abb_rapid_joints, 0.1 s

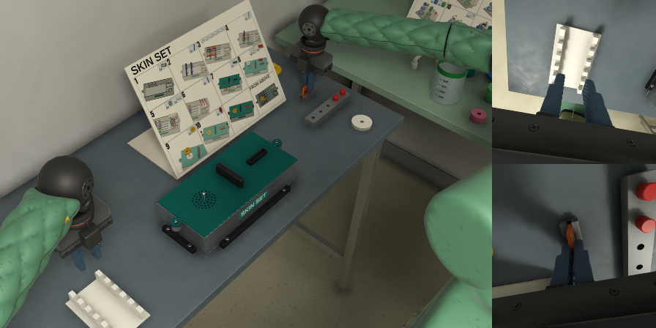R joints 88 51 -95 77 90 -83 105, 909 -455 34, 0 0 -100, -98 -20 0, 4. L joints 92 67 -87 121 -87 94 -114, 646 339 161, 0 0 -100, 19 -98 0, 26. Torso joints 639. Camera -65 519 1099, 56 -43 -71, -60 -80 1
T_ROB_R: MoveAbsJ [87.9,51.1,-95.3,77.2,90.2,-82.5,104.6], vmax, fine, tool0;
T_ROB_R: g_MoveTo 3.6;
T_ROB_L: MoveAbsJ [91.8,66.7,-86.6,121.3,-87.2,93.7,-114.3], vmax, fine, tool0;
T_ROB_L: g_MoveTo 25.5;
Set_torso [639.4];

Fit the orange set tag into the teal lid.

T_ROB_R: MoveAbsJ [88.1,51.1,-95.1,77.3,90.2,-82.9,104.7], vmax, fine, tool0;
T_ROB_R: g_MoveTo 0.3;
